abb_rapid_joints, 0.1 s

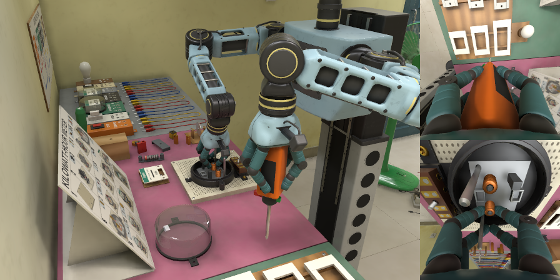R joints 91 13 -110 101 -94 89 -92, 384 -55 49, 1 -32 -95, 100 1 0, 12, tips 19 -14 131, 19 14 131, -19 6 128, -19 -8 128. L joints 99 77 -80 103 -84 107 22, 432 393 258, 0 0 -100, 100 -9 0, 19, tips 19 18 130, 19 -18 130, -19 -17 130, -19 17 130. Torso joints 678. Base. Camera 718 868 612, -30 -84 -45, -94 34 -1
T_ROB_R: MoveAbsJ [90.8,12.8,-109.7,100.8,-93.9,89.4,-92.0], vmax, fine, tool0;
T_ROB_R: g_MoveTo 11.8;
T_ROB_R: Set_thumb [18.6,-14.1,130.8];
T_ROB_R: Set_index [18.6,13.9,131.1];
T_ROB_R: Set_middle [-18.6,5.8,128.3];
T_ROB_R: Set_ring [-18.6,-7.6,128.2];
T_ROB_L: MoveAbsJ [99.2,77.0,-80.5,102.8,-84.0,107.3,21.9], vmax, fine, tool0;
T_ROB_L: g_MoveTo 19.3;
T_ROB_L: Set_thumb [18.9,17.5,130.3];
T_ROB_L: Set_index [18.6,-18.0,130.2];
T_ROB_L: Set_middle [-18.6,-16.9,130.5];
T_ROB_L: Set_ring [-18.6,16.7,130.4];
Set_torso [678.5];
Set_base [0.0,0.0,0.0];

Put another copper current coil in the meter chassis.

T_ROB_R: MoveAbsJ [90.8,12.8,-109.7,100.8,-94.0,89.4,-92.0], vmax, fine, tool0;
T_ROB_R: g_MoveTo 0.0;
T_ROB_R: Set_thumb [18.6,-6.5,127.6];
T_ROB_R: Set_index [18.6,2.2,126.8];
T_ROB_R: Set_middle [-18.6,2.7,126.9];
T_ROB_R: Set_ring [-18.6,-4.4,126.9];
T_ROB_L: MoveAbsJ [99.3,77.0,-80.4,102.8,-83.9,107.4,21.9], vmax, fine, tool0;
T_ROB_L: g_MoveTo 4.6;
T_ROB_L: Set_thumb [17.5,-9.9,115.9];
T_ROB_L: Set_index [21.6,25.0,97.2];
T_ROB_L: Set_middle [-15.6,25.2,100.4];
T_ROB_L: Set_ring [-15.6,-26.2,97.4];
Set_base [0.1,0.1,0.0];
